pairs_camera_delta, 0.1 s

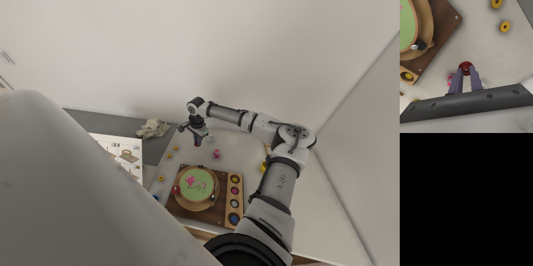R -12 48 722, 1 73 69, -69 -49 53, 17. Base. Camera 648, 0 -73 -68

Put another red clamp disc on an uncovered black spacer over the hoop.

position x=+6 y=+24 z=-48 rotation rx=-0.5 ry=+1.1 rz=+1.0 grip=-17 | base forward=+0 left=+0 turn_left=+0.0
